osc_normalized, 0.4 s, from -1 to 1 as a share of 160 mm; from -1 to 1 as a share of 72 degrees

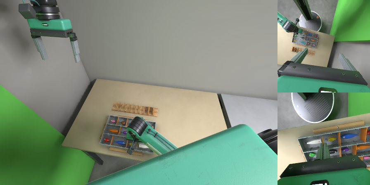R 355 -96 906, 0 0 -100, 48 88 0, 1. L 583 116 1380, -24 14 -96, 41 91 2, 110. Base. Head -19 50. Camera 127 -24 1649, 60 -21 -77, -32 -95 0

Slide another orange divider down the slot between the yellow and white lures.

[-0.009, 0.008, -0.008, 0.000, 0.000, 0.000, 1.00, 0.003, 0.000, -0.001, 0.000, 0.000, 0.000, -1.00, 0.000, 0.000, 0.000, 0.000, 0.000]
